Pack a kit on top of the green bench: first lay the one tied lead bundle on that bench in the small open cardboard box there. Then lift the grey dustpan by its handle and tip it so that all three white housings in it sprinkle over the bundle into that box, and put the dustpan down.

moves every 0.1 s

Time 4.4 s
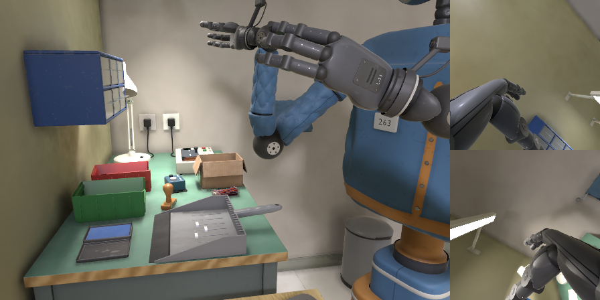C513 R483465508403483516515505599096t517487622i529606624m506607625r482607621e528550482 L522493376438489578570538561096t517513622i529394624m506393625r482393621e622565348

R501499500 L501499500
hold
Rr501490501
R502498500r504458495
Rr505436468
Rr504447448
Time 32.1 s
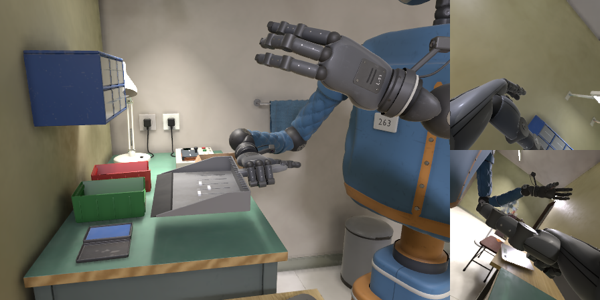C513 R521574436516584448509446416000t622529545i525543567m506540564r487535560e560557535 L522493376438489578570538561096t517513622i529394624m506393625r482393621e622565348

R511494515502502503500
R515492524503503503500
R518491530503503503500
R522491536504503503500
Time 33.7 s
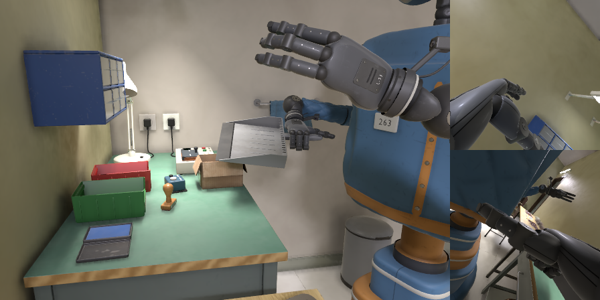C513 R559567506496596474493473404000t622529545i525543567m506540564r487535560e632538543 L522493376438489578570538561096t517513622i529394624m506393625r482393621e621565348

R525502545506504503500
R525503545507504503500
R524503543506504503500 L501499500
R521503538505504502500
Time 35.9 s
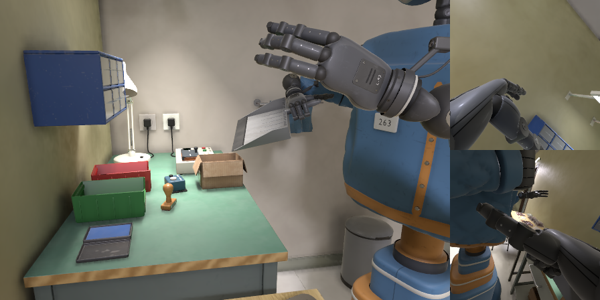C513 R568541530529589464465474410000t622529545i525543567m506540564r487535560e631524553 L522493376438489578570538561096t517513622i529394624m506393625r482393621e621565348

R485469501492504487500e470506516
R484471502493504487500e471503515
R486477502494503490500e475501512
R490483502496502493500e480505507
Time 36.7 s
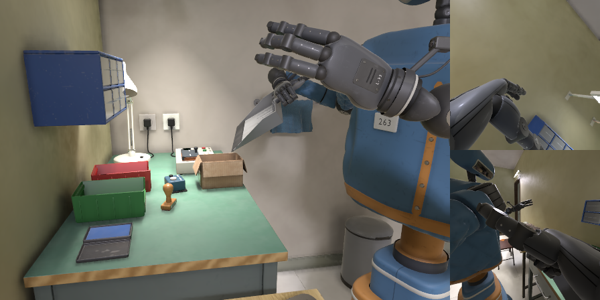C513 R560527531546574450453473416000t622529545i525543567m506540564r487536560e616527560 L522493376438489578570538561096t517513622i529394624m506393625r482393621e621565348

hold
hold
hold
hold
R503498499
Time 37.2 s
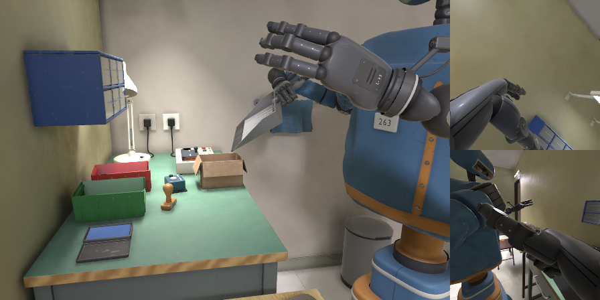C513 R560527531546574450453473416000t622529545i525543567m506540564r487536560e616527560 L522493376438489578570538561096t517513622i529394624m506393625r482393621e621565348

hold
hold
hold
R498501490500499503500
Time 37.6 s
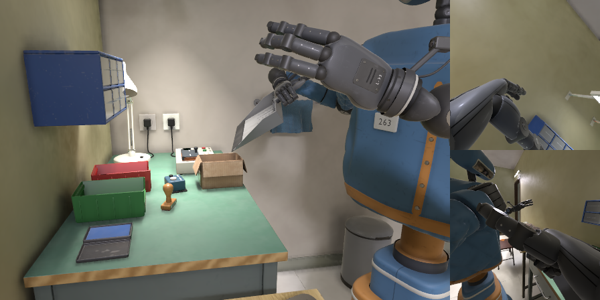C513 R561527531546574450453473416000t622529545i525543567m506540564r487536560e616527559 L522493376438489578570538561096t517513622i529394624m506393625r482393621e621565348

R496504478499498505500
R493507466498496507500
R490510458498495509500
R487512453497495510500
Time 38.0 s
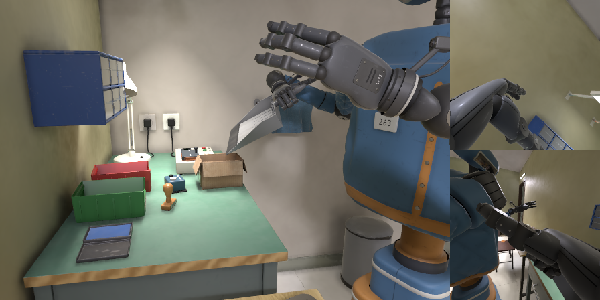C513 R557531517542576451460467414000t622529545i525543567m506540564r487536560e613533558 L522493376438489578570538561096t517513622i529394624m506393625r482393621e621565348

R486514452496495510500
R485515453497495510500e483517496
R485516453497496511500
R484517453497496511500
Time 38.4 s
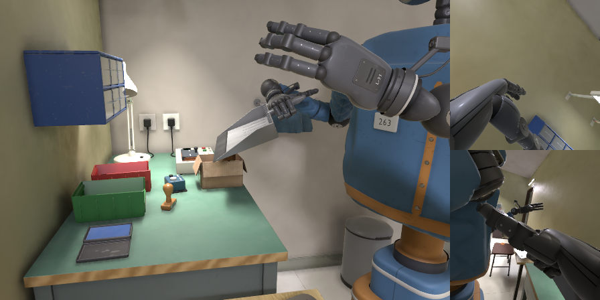C513 R550539497536578450472458414000t622529545i525543567m506540564r487536560e605540555 L522493376438489578570538561096t517513622i529394624m506393625r482393621e621565348

R483518454497496510500
R482519455497496510500
R482520455497496510500
R482521456497496510500
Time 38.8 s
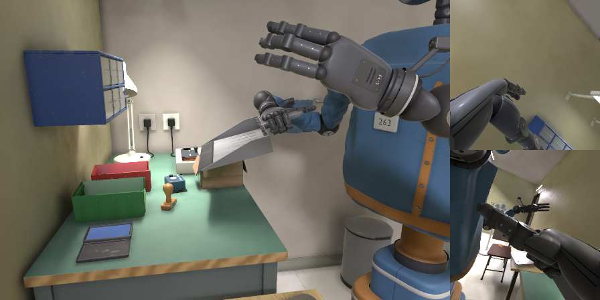C513 R542548477531580448484451415000t622529545i525543567m506540564r487535560e593547552 L522493376438489578570538561096t517513622i529394624m506393625r482393621e621565348

R481521457497496510500
R480522457497497510500
R479523458497497509500
R479523458497496509500
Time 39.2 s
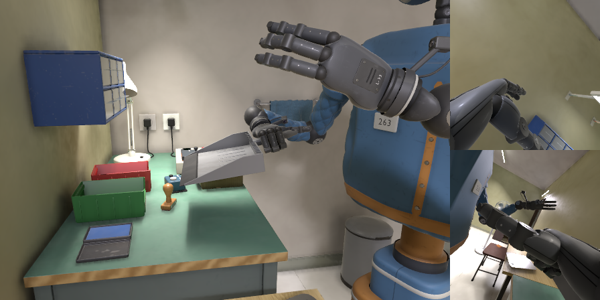C513 R534557460525580446494446416000t622529545i525543567m506540564r487535560e579554546 L522493376438489578570538561096t517513622i529394624m506393625r482393621e621565348

R479523458497496509500
R479524459497497509500
R480527462497497509500
R483534469498498508500
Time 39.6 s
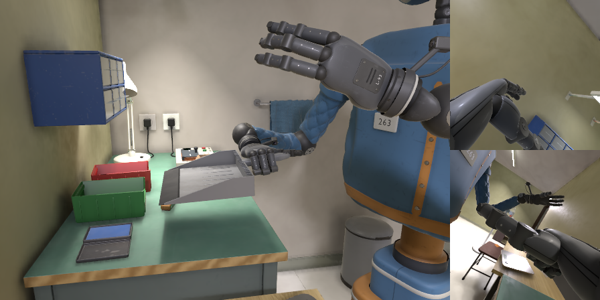C513 R524570440520580443506441419000t622529545i525543567m506540564r487535560e567562533 L522493376438489578570538561096t517513622i529394624m506393625r482393621e621565348

R487542477499498506500
R493548488
R498548496
R501540500
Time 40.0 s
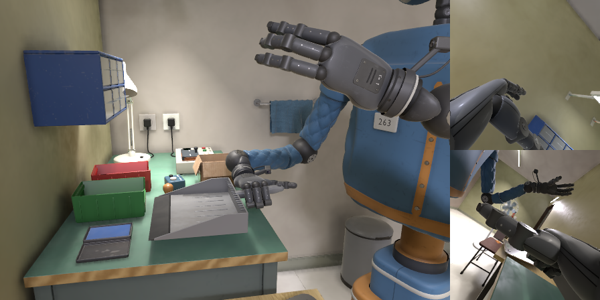C513 R520590434518580443510441420000t622529545i525543567m506540564r487535560e567567523 L522493376438489578570538561096t517513622i529394624m506393625r482393621e622565348

R501529500
R501520500
R501512500
R501505500
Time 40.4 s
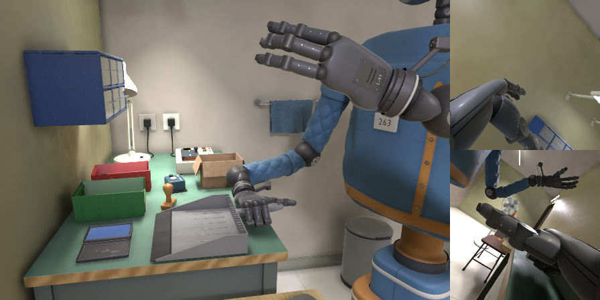C513 R520600434518580443510441420000t622529545i525543567m506540564r487535560e568568520 L522493376438489578570538561096t517513622i529394624m506393625r482393621e622565348

hold
R501498501500500502500
hold
hold
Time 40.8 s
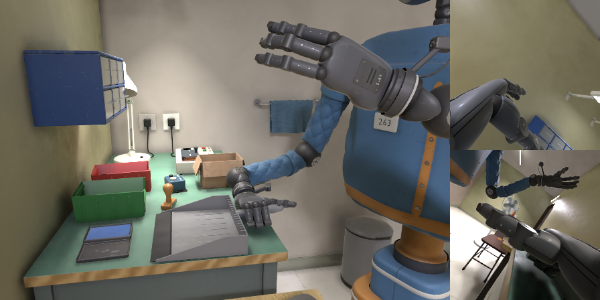C513 R520601434517580443510441420000t622529545i525543567m506540564r487535560e569568520 L522493376438489578570538561096t517513622i529394624m506393625r482393621e622565348

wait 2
R500498500
hold
R500497500
hold
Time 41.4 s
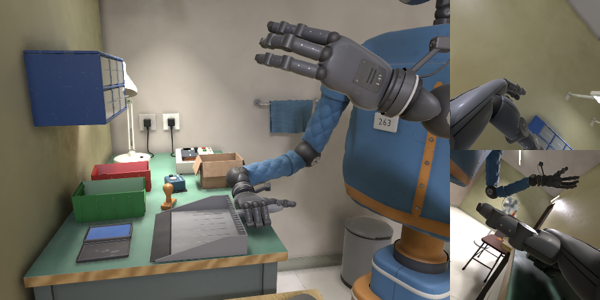C513 R520601434517580443510441420000t622529545i525543567m506540564r487535560e568568520 L522493376438489578570538561096t517513622i529394624m506393625r482393621e622565348

hold
hold
Ri500498505m500500508r500500509
Ri500499506m500501509
Ri500502508m500501509r500501509
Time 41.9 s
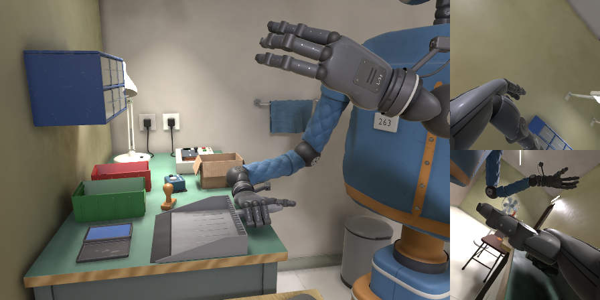C513 R519600434517580443511441420000t622529545i524542571m506540570r487535566e568568520 L522493376438489578570538561096t517513622i529394624m506393625r482393621e622565348

Ri500503509m500502510r500502510
R501501500500500499500i500503509m500503510r500503510
Ri500504509m500504510r500503510
Ri500505509m500505510r500504510
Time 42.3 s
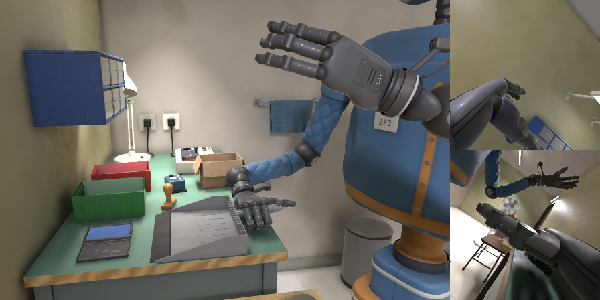C513 R519600434517580443510441420000t622529545i525546583m506544583r487538579e568568520 L522493376438489578570538561096t517513622i529394624m506393625r482393621e622565348

Ri500506509m500505510r500505510
Ri500506508m500506510r500506510
Ri500507508m500507509r500507510
Ri501508508m500508509r499508509
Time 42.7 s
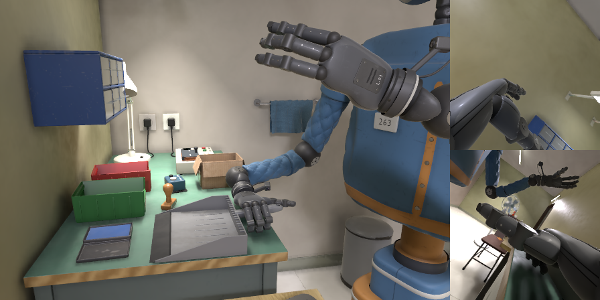C513 R519600434517580443510441420006t622529545i525553592m506550594r487544590e568568520 L522493376438489578570538561096t517513622i529394624m506393625r482393621e622565348

Ri501509507m500509509r499509509
R501498500i501510507m500510508r499510508
R502489498i501510506m500511508r499510508
R502477496i501511506m500511507r499511507
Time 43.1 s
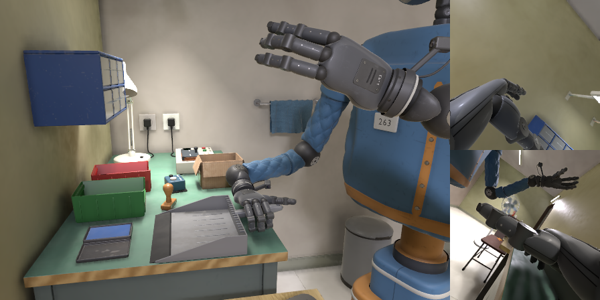C513 R519599433517580443510441420018t622529545i526564601m506561605r486556601e568568521 L522493376438489578570538561096t517513622i529394624m506393625r482393621e622565348

R502463494i501512505m500512506r499512506
R502453492i501512504m500513506r499512506
R502447495499500500500i501513503m500513505r499513505
R501446501500500500500i501510503m500514504r499514504
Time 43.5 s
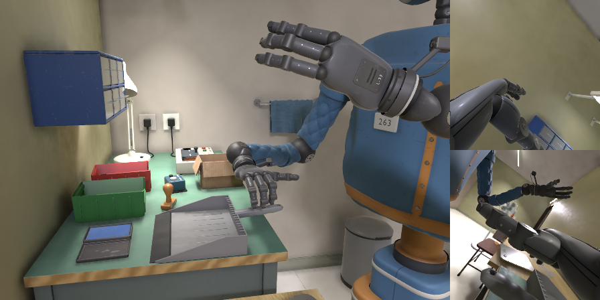C513 R520577431517580443510441420035t622529545i527581608m506579614r485572610e564566524 L522493376438489578570538561096t517513622i529394624m506393625r482393621e622565348

R499449512502501500500i501508503m500515503r499514503
R496454524505503500500i500505503m500515502r499515502
R493464535509505500500i500505503m500515501r499515501
R492473543512506499500i500505502m500514500r499515500
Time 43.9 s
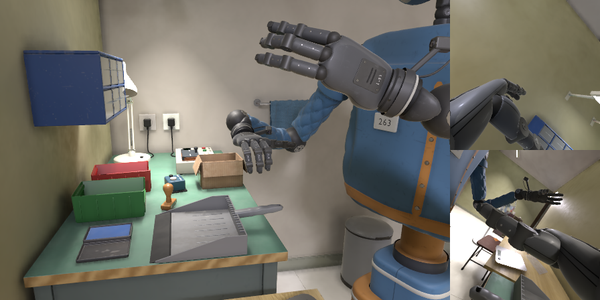C513 R517560443514586451506450414048t622529545i528589612m506597616r483591613e559558534 L522493376438489578570538561096t517513622i529394624m506393625r482393621e622565348

R491480547513507499500i500505502m500511500r499512500
R490484549514507499500i500505502m500508501r499509501e499474529
R489487550514507499500i500504502m500506501r499506501
R489488550515507499500i500504502m500505501r500505501
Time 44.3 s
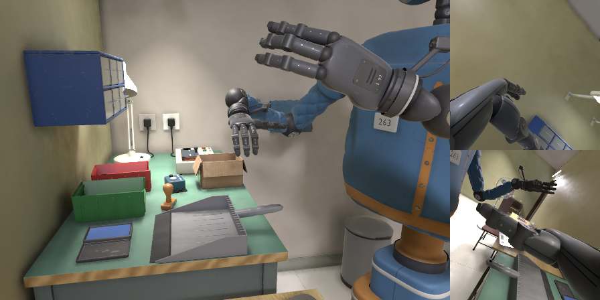C513 R512554465511594468495468405056t623528545i528595614m506608617r482603614e559546547 L522493376438489578570538561096t517513622i529394624m506393625r482393621e622565348

R490489550515507500500i500504502m500505501r500505501
R489490550515507500500i500505501m500505501r500505501
R489491550515507499500i500505501m500505501r500505500
R489491550515507499500i500505501m500505501r499506500
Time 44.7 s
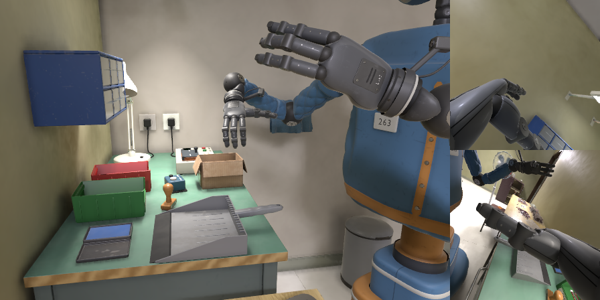C513 R507550488509599488484490402063t623528545i529600616m506615618r482609614e560537555 L522493376438489578570538561096t517513622i529394624m506393625r482393621e622565348

R489491548515506500500i500505501m500505500r499506500
R490492545514506500500i500505501m500506500r500505500
R493494535511505499500i500505500m500506500r500505500
R495495524508504499500i500505500m500505500r500505499
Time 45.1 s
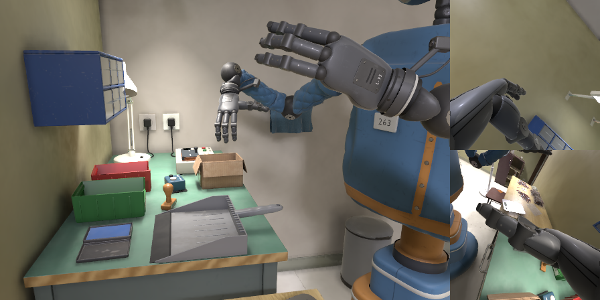C513 R503547504509599504477506403069t623528545i529606617m506621619r481615614e561531559 L522493376438489578570538561096t517513622i529394624m506393625r482393621e622565348

R498497513i501505500m500505499r499505499
Ri500505500m500506499r499506499
Ri500505499r500505499
Ri501505499m500505499r500505498
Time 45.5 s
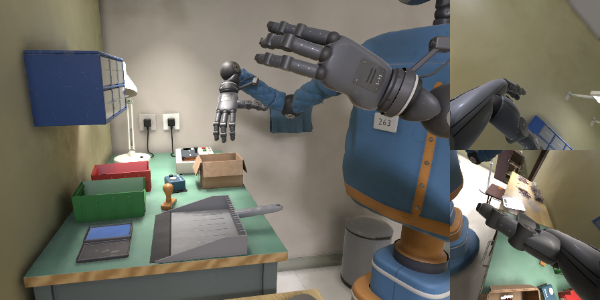C513 R502547508510599507475509404075t623528545i530613617m506628618r480623613e561530559 L522493376438489578570538561096t517513622i529394624m506393625r482393621e622565348

Ri501505499m500505499r499506498
Ri500504499m500505499r499505498
Ri500504499m500505498r500505498
Ri500505499r500503498
R502499499i500504499m500502499
Ri501505498
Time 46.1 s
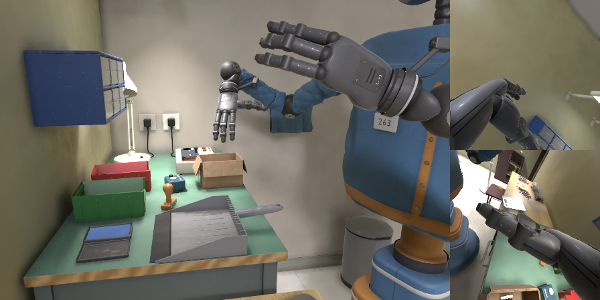C513 R502547508510599507475509404084t623528545i531621614m506635615r480630610e561530559 L522493376438489578570538561096t517513622i529394624m506393625r482393621e622565348

Ri501506497
Ri501506497
Ri501505497
hold
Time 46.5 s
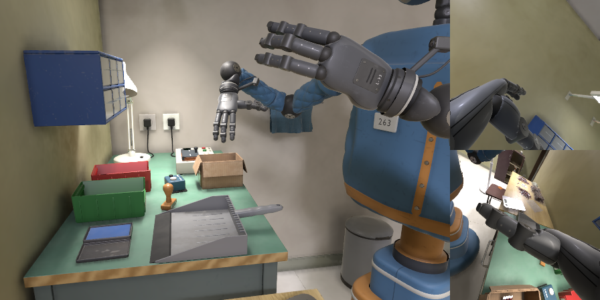C513 R502547508510599507475509404088t623528545i532629611m506636615r480631609e561530559 L522493376438489578570538561096t517513622i529394624m506393625r482393621e622565348

hold
hold
hold
hold
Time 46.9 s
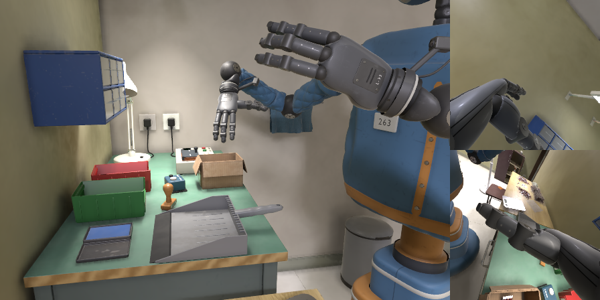C513 R502547508510599507475509404088t623528545i532630610m506636615r480631609e561530559 L522493376438489578570538561096t517513622i529394624m506393625r482393621e622565348

hold
hold
hold
hold
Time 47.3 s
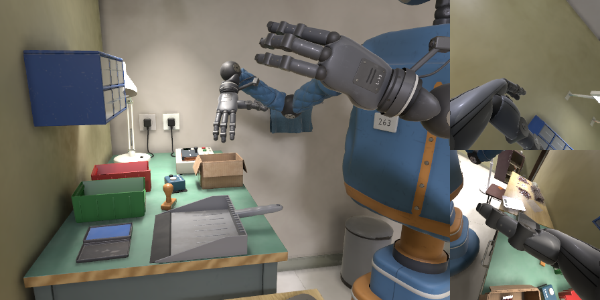C513 R502547508510599507475509404088t623528545i532630610m506636615r480631609e561530559 L522493376438489578570538561096t517513622i529394624m506393625r482393621e622565348

done
